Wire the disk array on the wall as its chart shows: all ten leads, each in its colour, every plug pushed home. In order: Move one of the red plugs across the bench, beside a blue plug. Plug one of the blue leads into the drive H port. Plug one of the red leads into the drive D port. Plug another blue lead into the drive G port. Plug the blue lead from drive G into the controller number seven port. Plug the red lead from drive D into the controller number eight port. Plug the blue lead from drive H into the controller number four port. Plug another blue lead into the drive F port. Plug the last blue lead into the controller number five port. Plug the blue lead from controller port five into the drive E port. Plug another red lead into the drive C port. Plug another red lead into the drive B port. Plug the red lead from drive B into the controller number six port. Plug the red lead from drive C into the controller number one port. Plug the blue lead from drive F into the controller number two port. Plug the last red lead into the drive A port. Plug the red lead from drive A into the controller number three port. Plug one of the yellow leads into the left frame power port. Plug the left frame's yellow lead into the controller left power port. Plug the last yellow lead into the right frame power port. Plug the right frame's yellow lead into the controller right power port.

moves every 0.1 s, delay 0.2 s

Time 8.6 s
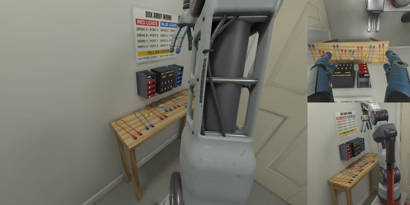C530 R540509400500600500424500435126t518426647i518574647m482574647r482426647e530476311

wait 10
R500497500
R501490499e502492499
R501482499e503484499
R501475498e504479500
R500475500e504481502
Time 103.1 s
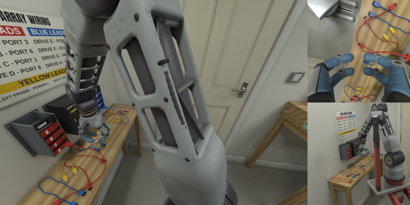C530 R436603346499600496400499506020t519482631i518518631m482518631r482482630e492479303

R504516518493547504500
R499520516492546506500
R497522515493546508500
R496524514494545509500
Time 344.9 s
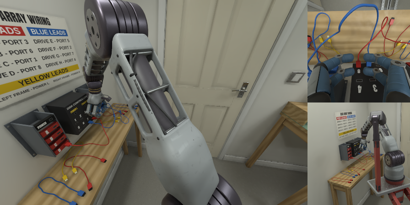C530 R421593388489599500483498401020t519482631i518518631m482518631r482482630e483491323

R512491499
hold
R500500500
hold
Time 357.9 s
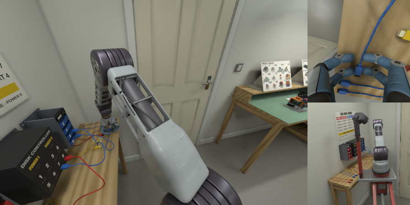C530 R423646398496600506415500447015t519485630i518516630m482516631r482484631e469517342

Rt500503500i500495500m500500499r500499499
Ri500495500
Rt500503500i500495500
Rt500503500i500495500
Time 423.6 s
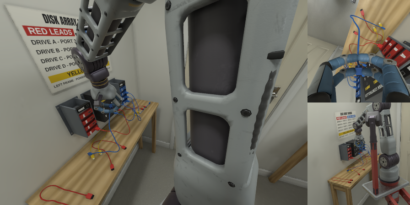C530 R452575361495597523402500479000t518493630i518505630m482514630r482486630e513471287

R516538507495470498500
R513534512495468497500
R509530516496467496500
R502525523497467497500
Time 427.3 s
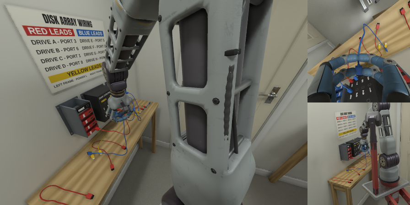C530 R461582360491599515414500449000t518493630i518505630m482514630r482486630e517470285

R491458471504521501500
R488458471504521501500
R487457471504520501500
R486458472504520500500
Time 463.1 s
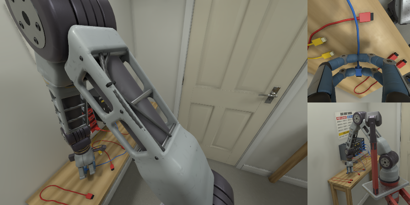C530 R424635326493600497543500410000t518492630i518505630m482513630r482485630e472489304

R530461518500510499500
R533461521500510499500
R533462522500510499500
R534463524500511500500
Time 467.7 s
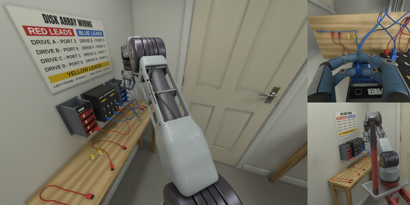C530 R456580442492600503466500406000t519492630i518505631m482513630r482485630e495510352

R492500502
R491500503
hold
hold
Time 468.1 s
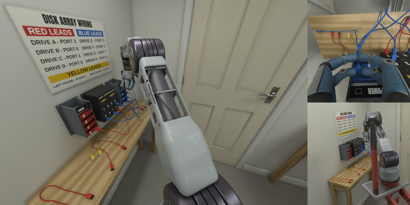C530 R455580442492600503466500406000t519492630i518505631m482513630r482485630e494511352

R497500500
R498500500
R499500500
hold
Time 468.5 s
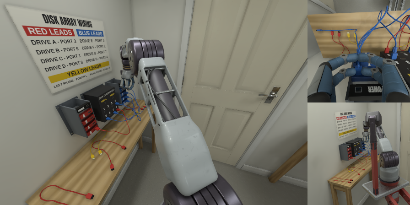C530 R455580442492600503466500406000t519492630i518505631m482513630r482485630e495511352

hold
Rt500516488i500476480m500476483r500525483
Rt500507493i500488489m500485490r500516490
Rt500496499i500505498m500499498r500503498
Rt500491500i500513500m500505500r500497500
Rt499490501i500515501m500506500r500496500
Ri500510501m500506501
Rt500498501i500504501m500502501
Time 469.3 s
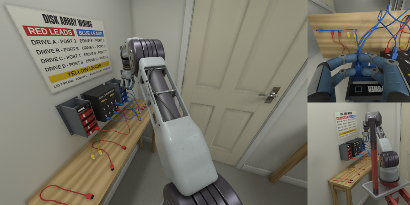C530 R455580442491600503466500406010t519486630i518512630m482515630r482484630e495511352

hold
Rr500501500
R501499499i500499500r500501500
R502497499
R503494499
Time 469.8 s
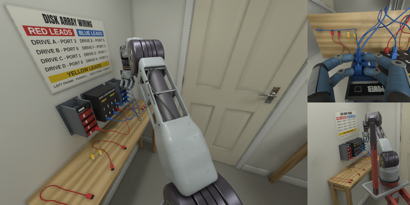C530 R455580442492600503466500406021t519482631i518519631m482518631r482482630e495511352

R503492499
R503489499
R504489499
R504492499
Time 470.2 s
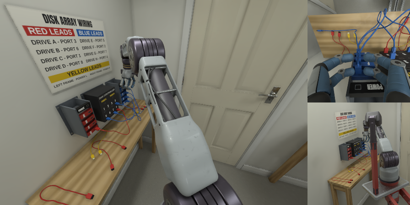C530 R456578442492600503466500406020t519482631i518518631m482518631r482482630e495510351

R503495499
hold
hold
hold
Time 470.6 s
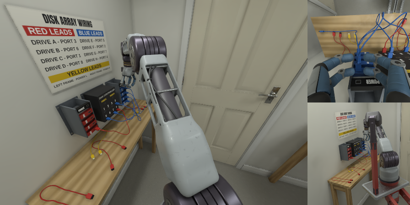C530 R457575441492600503466500406020t519482631i518518631m482518631r482482630e496509351

R506499498
R513498495500502500500
R525496488500508500500
R533496482500515500500
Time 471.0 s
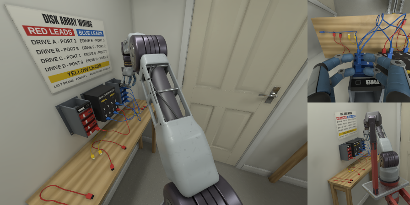C530 R459574440492600503465500406020t519482631i518518631m482518631r482482630e497507350

R538496474500524500500
R537498467500532500500
R530498459500538500500
R519500453500541500500
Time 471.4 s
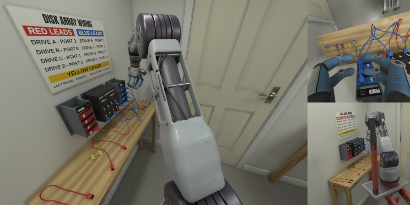C530 R474573430493600506437500422020t519482631i518518631m482518631r482482630e506493338

R508502448499543499500
R500503445499543499500
R495505445499543500500
R493508447499543500500
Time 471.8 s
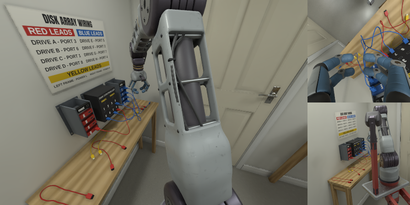C530 R479574410498600509404500471020t519482631i518518631m482518631r482482630e510481319

R490514451499543500500
R486520454499542500500
R483526458499543500500
R481531461500543500500
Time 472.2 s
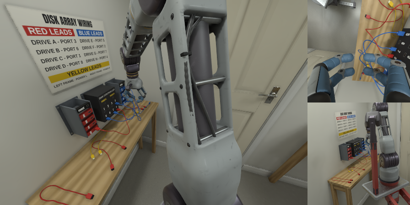C530 R474579389503600509405500531020t519482631i518518631m482518631r482482630e510476307

R480533463500543500500
R481532463500543501500
R482533464499543501500
R483532464499543501500
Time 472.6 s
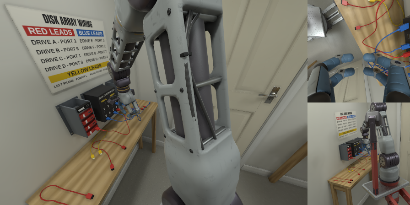C530 R467592373507600506440500580020t519482631i518518631m482518631r482482630e505476305

R485533464499543501500
R487531464500543501500
R488532464500543500500
R489531463500543500500
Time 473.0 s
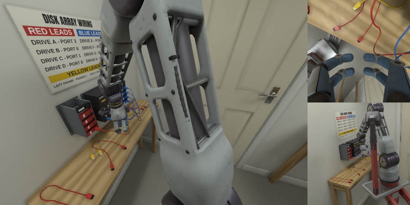C530 R460606358508600500497500600020t519482631i518518631m482518631r482482630e499478305

R490531463500543501500
R491531463500543501500
R492531462500541501500
R493532463500538501500
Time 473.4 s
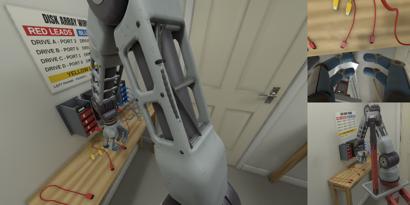C530 R456619342507600496555500583020t519482631i518518631m482518631r482482630e492480306

R493531467500531501500
R492530473499523500500
R493523481499514500500
R495515489
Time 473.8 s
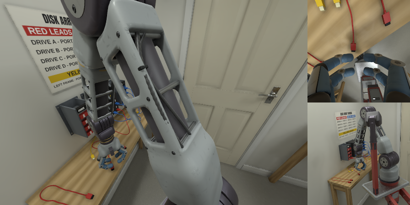C530 R452632329504600493586500551020t519482631i518518631m482518631r482482630e482484307

R498507495
hold
R500500500500500500500
hold
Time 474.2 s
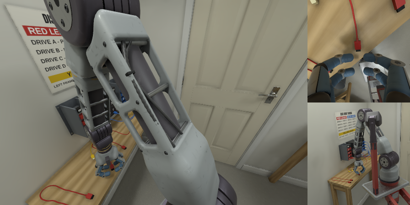C530 R451636326504600493589500546020t519482631i518518631m482518631r482482630e479487308

hold
R497503505
R494506511500499500500
R489511519500497500500
R486514523500496501500
R486517523
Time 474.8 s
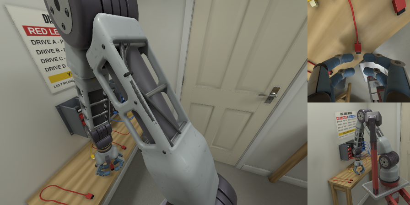C530 R449638329504600493588500547020t519482631i518518631m482518631r482482630e476489311

R490516517501498500500
R494513510
R497509505
hold
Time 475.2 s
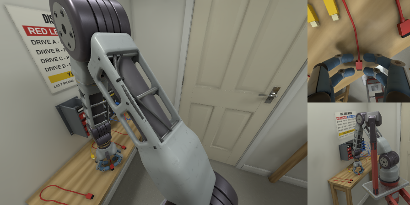C530 R444644337504600493586500550020t519482631i518518631m482518631r482482630e471496317

hold
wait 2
Ri500501501
hold
hold
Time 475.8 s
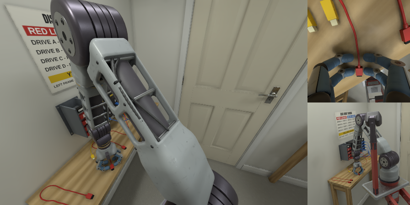C530 R444646338504600494586500551019t519482630i518517630m482518631r482482630e471496318

Rt500503500i500497500m500496499r500503500
Rt500504500i500495500m500495499r500505500
Rt500504500m500495500
Rt500503500i500496500m500500501r500501500
Rt500503501i500496501m500501500r500499500
Ri500496501
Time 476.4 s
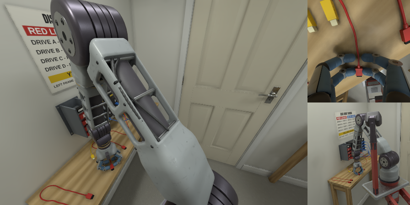C530 R444646338504600494586500551009t519487630i518512630m482516631r482485631e471496318

Rt500503501i500496501
Rt500503500i500495500
Rt500503500i500495500
Rt500503500i500495500
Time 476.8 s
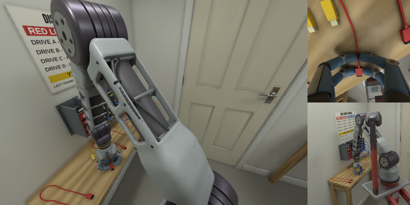C530 R444646338504600494586500551001t519491630i518508631m482516631r482484631e471496318

Rt500503500i500495500
Rt500504500i500494500
Rt500503497i500494496m500494497r500506497
Rt500510492i500484488m500483490r500517490
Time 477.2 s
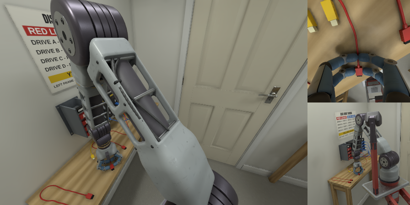C530 R444645338504600494586500550000t519491631i518506632m482516631r482484631e471496318

Rt500516487i500476479m500475483r500525483
Rt500517487i500474478m500475483r500526482
Rt500517487
hold
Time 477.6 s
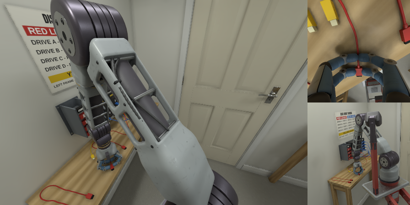C530 R444646338504600494586500551000t519492630i518505630m482514629r482486630e471496318

R501499499
R501495499
R500489500
R500484500
R500484500
R500487500m500474482
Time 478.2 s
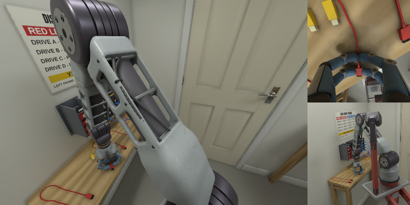C530 R444643338504600494586500550000t519492630i518505630m482514630r482486630e473494316

R500491500
hold
hold
hold
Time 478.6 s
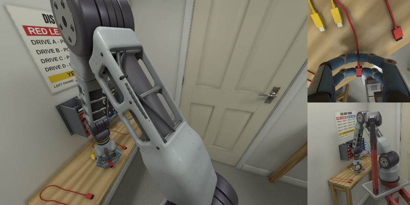C530 R444638338504600494586500550000t519492630i518505630m482514630r482486630e476491314

hold
R500495499500498500500
R501489498500496500500
R501479495500493500500
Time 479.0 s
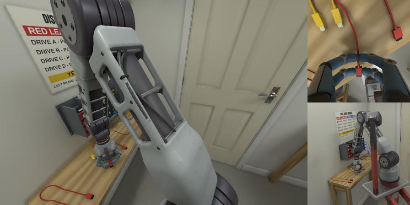C530 R444637337504600494586500551000t519492630i518505630m482514630r482486630e476491313

R502470493499491500500
R502461490499487500500
R502457490499485499500
R502455490499482499500
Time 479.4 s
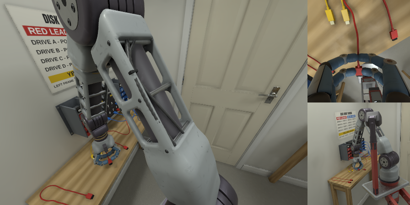C530 R445626335505600494578500562000t519492630i518505630m482514630r482486630e483484306

R501454491498479498500
R499454493498475497500
R498455494498473497500
R498456494498471497500
